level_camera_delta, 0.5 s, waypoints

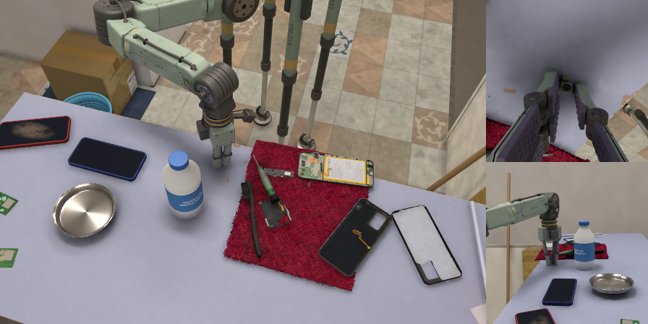R -50 868 621, 0 100 0, -33 0 94, 16. Camera 886, 1 82 57, 100 -1 0

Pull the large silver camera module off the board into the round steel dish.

R500506500500500500492
